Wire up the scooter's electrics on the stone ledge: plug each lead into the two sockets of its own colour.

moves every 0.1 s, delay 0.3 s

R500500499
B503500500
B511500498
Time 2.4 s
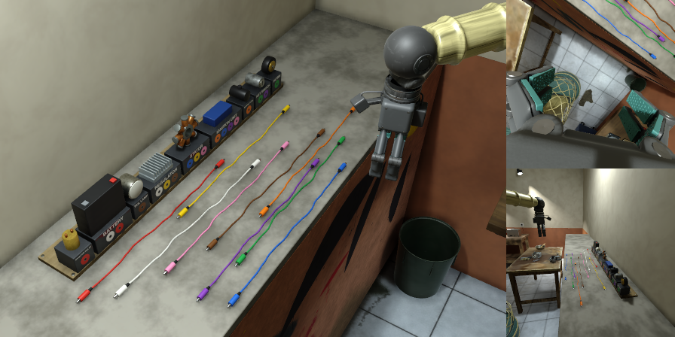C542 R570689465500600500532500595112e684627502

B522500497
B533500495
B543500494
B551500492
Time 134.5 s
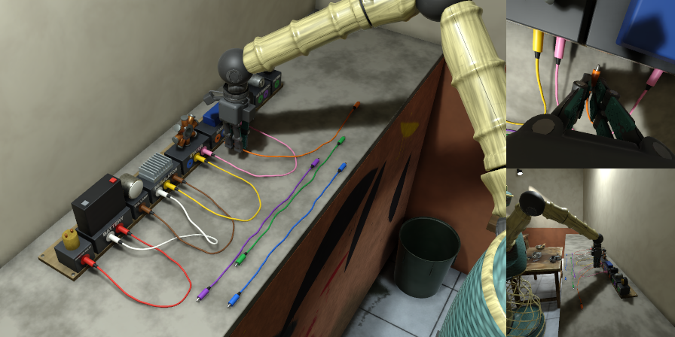C542 R495748547499600500555500584010e601635529

R492500504
R493499505e495506502
R493499504
R492500505
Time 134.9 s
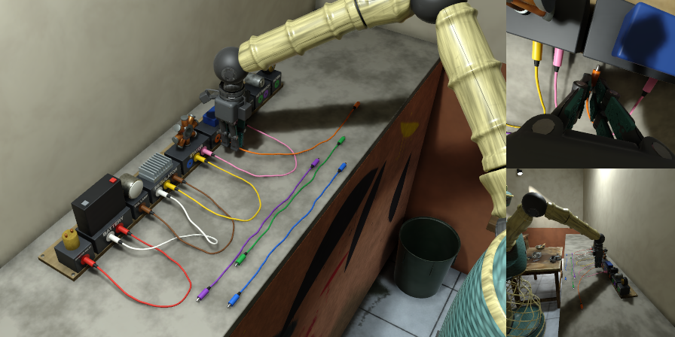C542 R492748549499600500555500584010e598636529

R490499505
R489499505
R488499506
R490499505
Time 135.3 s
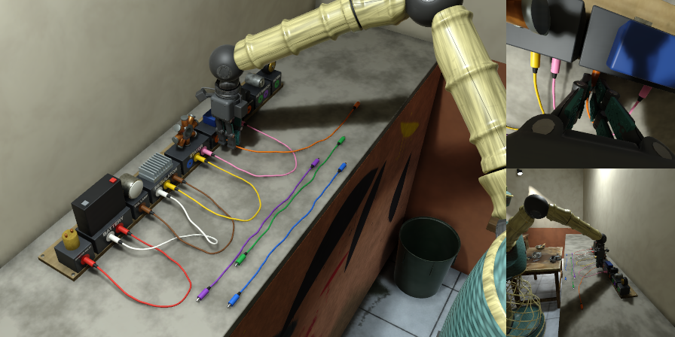C542 R490748551501600500555500584010e596638530

hold
hold
R496500502
R500500499502500503510
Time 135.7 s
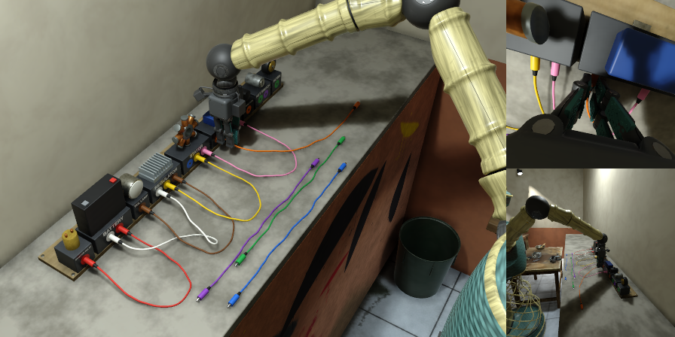C542 R489748551502600499555500584010e594639530

R501499499
hold
hold
R502497499500500500512
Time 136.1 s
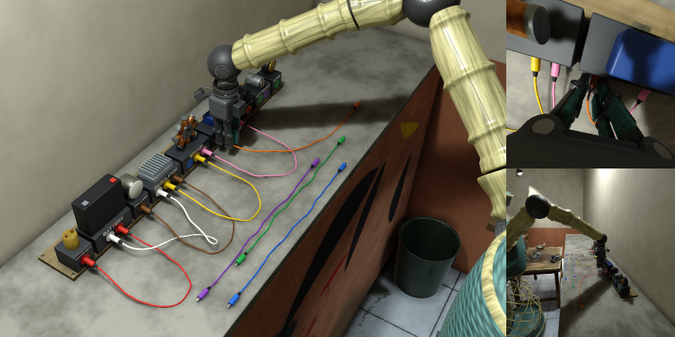C542 R489748551500600500555500584020e595638529

R504489498
R510480497500501500500e515491500
R526479500500507500500e528487501
R544485507500515500500e540484502
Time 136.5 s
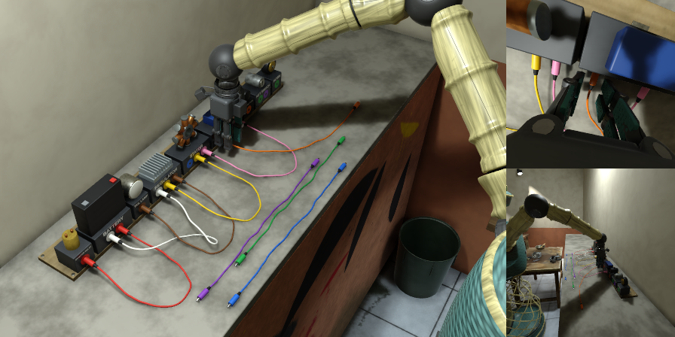C542 R490746551500600500555500584032e597637529

R553494518500521500500e545487503
R556500528500526500500e544490504
R557503532499528499500e542492502
R557503532499528499500e541493501
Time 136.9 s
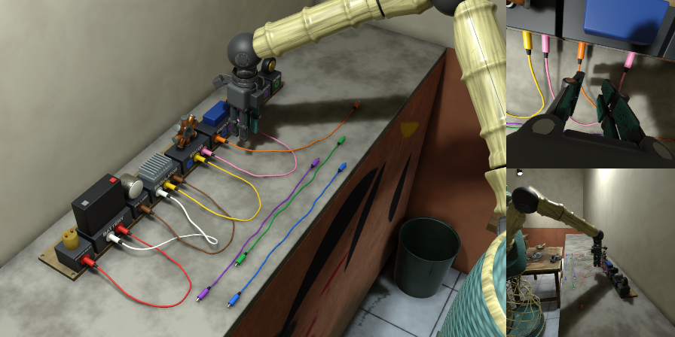C542 R503740553499600501567500574032e608632529

R557502531500527499500e539494499
R557501531500527499500e537493497
R558502532500528499500e535493495
R557503532500528499500e532493494
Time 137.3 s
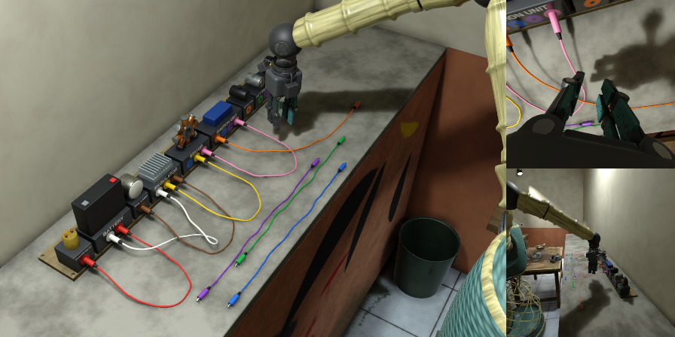C542 R527741566499600500591501542032e627628531

R557502532500527499500e528493492
R556502531500527499500e510482483
R555503530500526499500e487471473
R550503528501524499500e472470472
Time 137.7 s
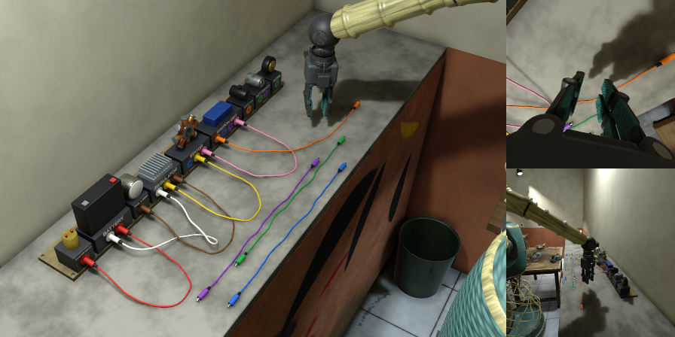C542 R552742580499600500600501502032e643626529

R537505520501517499500e473482482
R524507513501509499500e480492492
R515508508e485498498
R508507506500501499500e488499499
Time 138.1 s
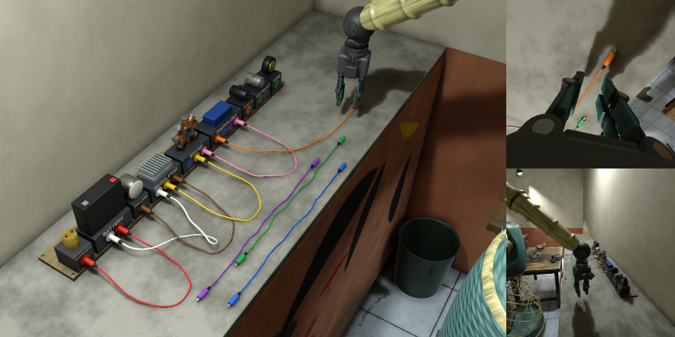C542 R575744592499600500594500466032e642617520

R503504502e492499499
hold
hold
hold
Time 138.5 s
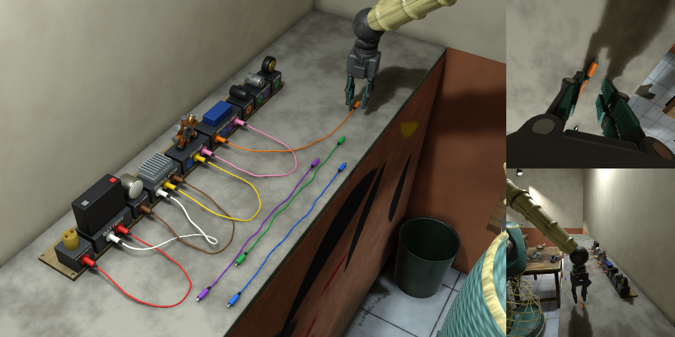C542 R581748596500600500592500461032e635615518

hold
hold
R500500500
hold
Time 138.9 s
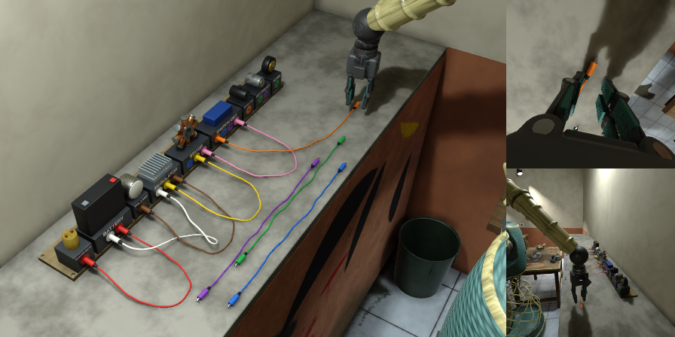C542 R581747595500600500592500461032e635614518

hold
hold
hold
R497507502500505500488
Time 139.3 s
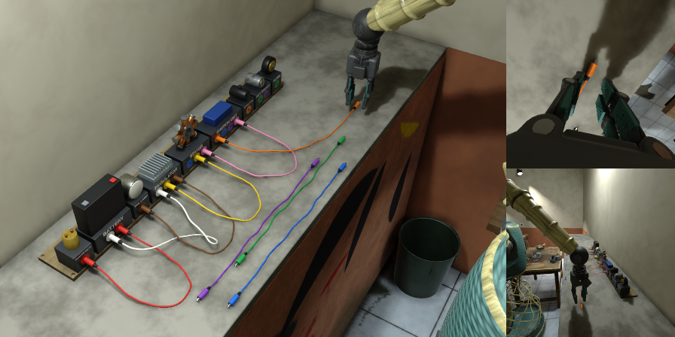C542 R581747596500600500592500461032e635614518

R494515505500509500500
R494518504500507500500
R497517502
R500512500501501500500
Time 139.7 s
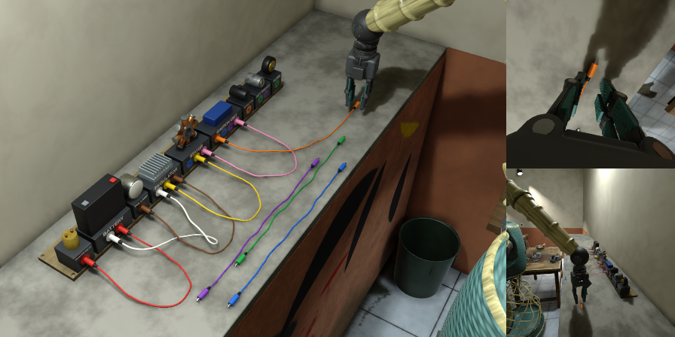C542 R580750596500600500589500455021e632616519

R501507499
R500503499
hold
hold
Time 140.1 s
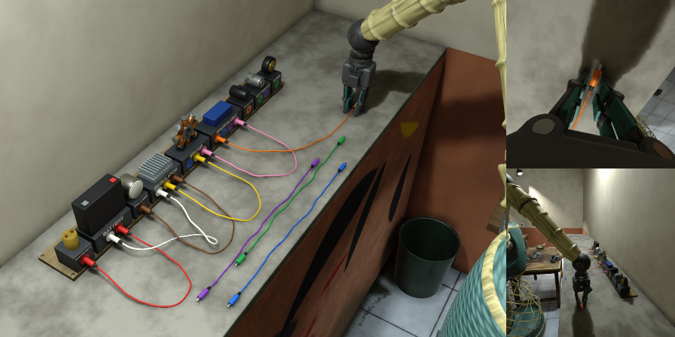C542 R579756597500600500588500453020e629618521

R500503499500500500480
hold
hold
hold
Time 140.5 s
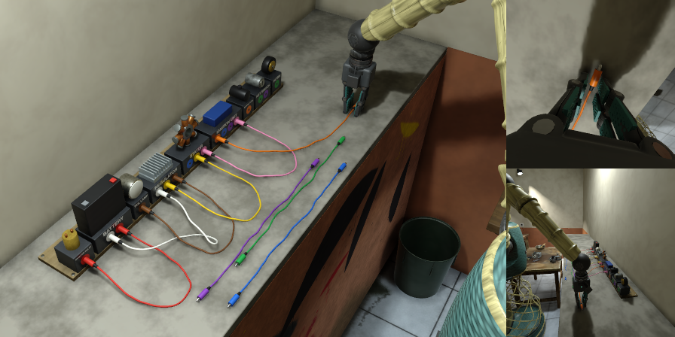C542 R579756597500600500588500453020e629618522

hold
hold
R499491500
R497480499500498500500e509493493
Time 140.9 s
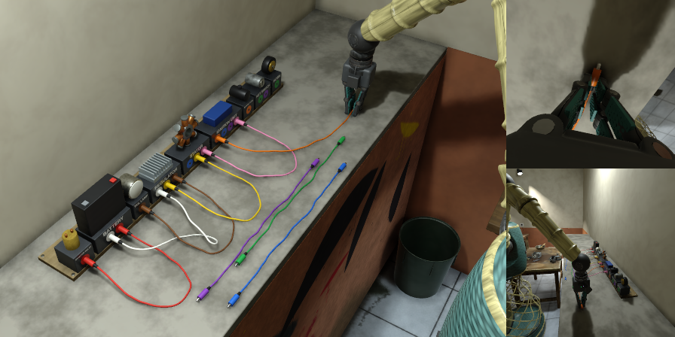C542 R579756597500600500588500453010e629618522

R486471493500489500500
R472468487500479500500
R458475483500471500500
R450485481500465500500
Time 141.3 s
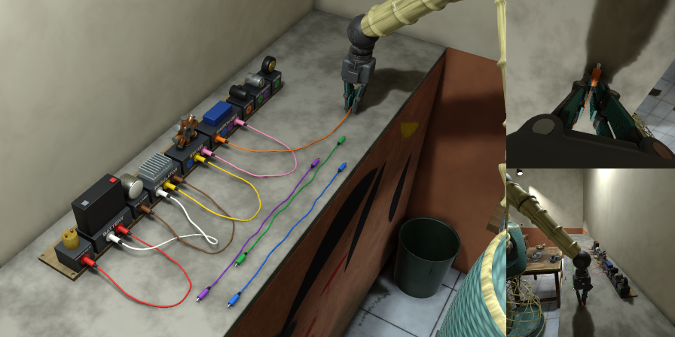C542 R578751597500600500590500456010e630617520

R449492481500463500500e494508509
R450495481500463500500e494511512
R449497480500463501500e490514513
R448499479500463501500e486515513
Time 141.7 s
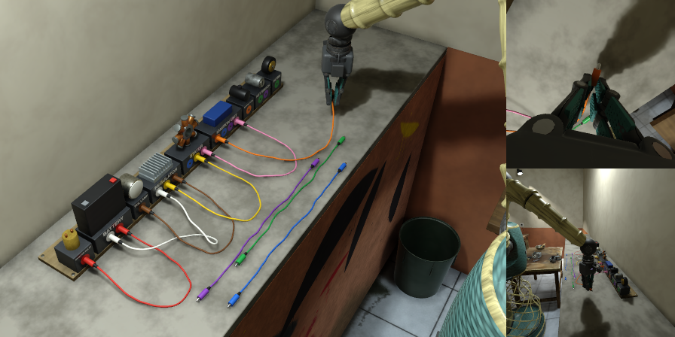C542 R559742590501600501600499500010e630615518

R449502480500463501500e483517513
R450504481500464501500e481518513
R456509485500470501500e480519512
R465513491500478501500e480517511
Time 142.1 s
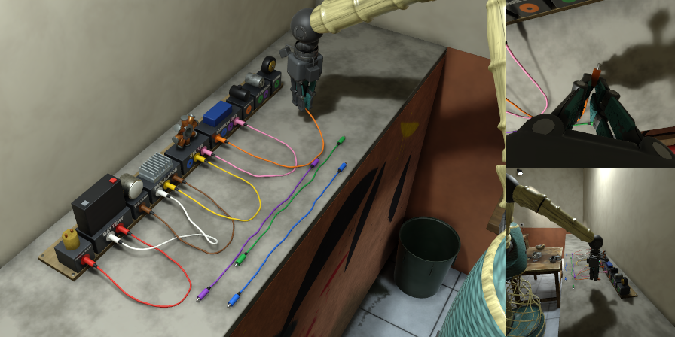C542 R537741582500600501584499554010e625621524

R476516497500488501500e484515509
R486515502
R493510504500500501500
R495503503
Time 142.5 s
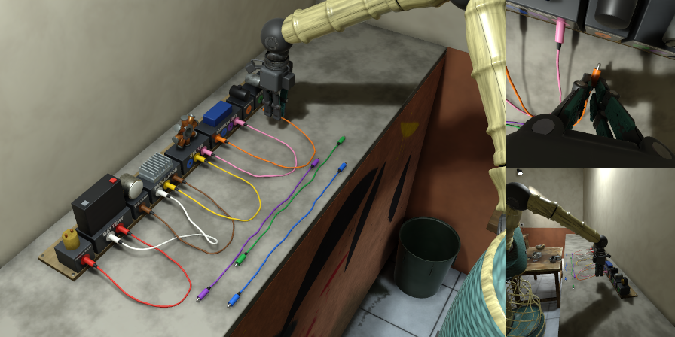C542 R519745577500600500556500583010e615628529

R498500501
hold
hold
hold
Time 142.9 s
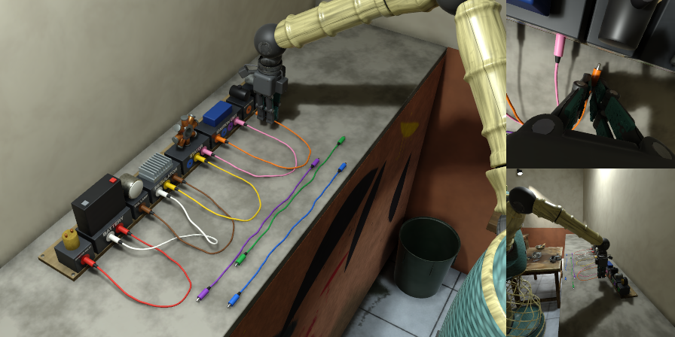C542 R516749578499600500555500584010e611632531

hold
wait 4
R497500502
R493500505
R491499506
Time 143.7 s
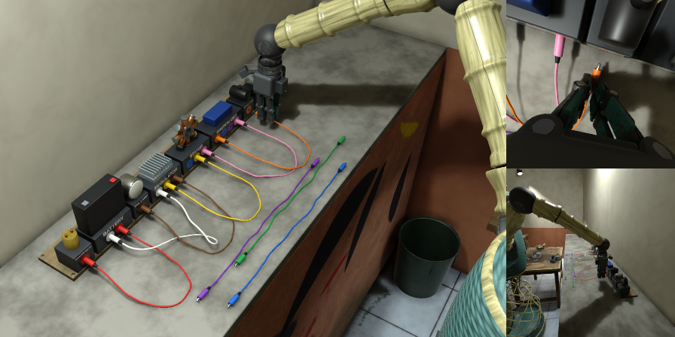C542 R516749578499600500555500583010e611632531

R491499505
R492499504
R492499504
R492499504
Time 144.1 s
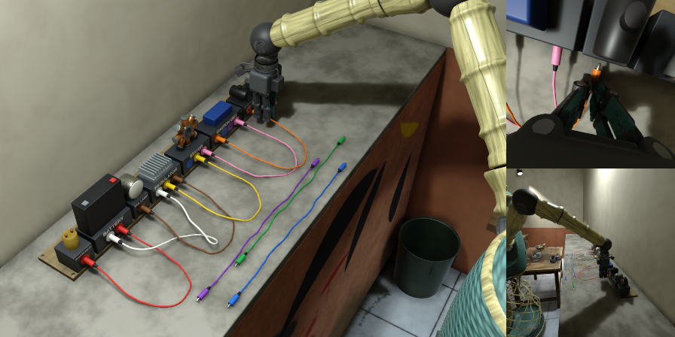C542 R513749581499600500555500583010e608634531

R490499506
R488499508
R486499508502500502500
R486500508
